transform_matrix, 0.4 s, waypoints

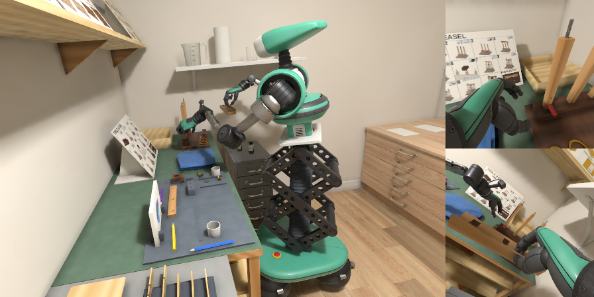R 456 -347 1000, 27 17 -95, 83 46 32, 2, tips 15 39 123, 22 56 125, 8 57 125, -9 40 59, -20 38 54. L 655 -82 890, 35 -47 -81, -88 -47 -11, 56, tips 15 -11 124, 23 -82 125, 6 -83 125, -10 -40 66, -21 -39 60. Base. Camera -81 1274 1315, 33 -88 -34, -94 -32 -8
right matrix: -0.494 0.827 0.267 0.456 0.869 0.464 0.170 -0.347 0.016 0.316 -0.949 1.000; gripper: 0.002; thumb: 0.015 0.039 0.123; index: 0.022 0.056 0.125; middle: 0.008 0.057 0.125; ring: -0.009 0.040 0.059; little: -0.020 0.038 0.054
left matrix: 0.322 -0.878 0.353 0.655 -0.748 -0.465 -0.473 -0.082 0.580 -0.112 -0.807 0.890; gripper: 0.056; thumb: 0.015 -0.011 0.124; index: 0.023 -0.082 0.125; middle: 0.006 -0.083 0.125; ring: -0.010 -0.040 0.066; little: -0.021 -0.039 0.060
base: 0.000 0.000 0.000

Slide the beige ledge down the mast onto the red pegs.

right matrix: -0.494 0.827 0.267 0.456 0.869 0.463 0.172 -0.347 0.019 0.318 -0.948 1.001; gripper: 0.000; thumb: 0.019 0.066 0.110; index: 0.020 0.041 0.118; middle: 0.006 0.047 0.121; ring: -0.010 0.040 0.058; little: -0.020 0.039 0.055
left matrix: 0.313 -0.879 0.360 0.697 -0.749 -0.461 -0.476 -0.134 0.584 -0.121 -0.803 0.822; ring: -0.010 -0.041 0.066
